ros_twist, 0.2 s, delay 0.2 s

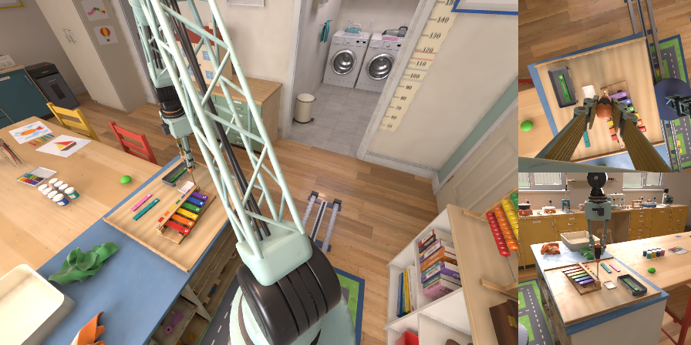R 654 -387 1010, 0 0 -100, -92 39 0, 31. Camera 17 136 1648, 32 -65 -69, -90 -44 0

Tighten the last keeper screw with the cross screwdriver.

twist: {linear: {x: 0.000, y: 0.000, z: 0.000}, angular: {x: 0.00, y: 0.01, z: 0.25}}
gripper: {position: 0.000}
